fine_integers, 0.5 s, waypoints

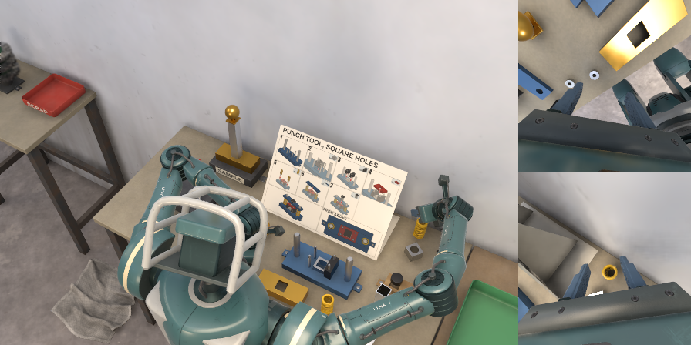R 669 -301 126, 43 44 -78, 71 -70 0, 54. L 254 73 110, -7 11 -99, -80 -60 -1, 76. Base. Camera -396 -442 1429, 55 38 -75, 52 -85 -5
66909,-30110,12562,-25360,-10588,-8801,5438,25442,7250,11029,-27425,13755,1804,7588,0,0,0

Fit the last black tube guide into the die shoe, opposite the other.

66912,-30110,12566,-25370,-10588,-8795,5438,25723,25742,8611,-29749,7210,3652,7588,-4,-2,0
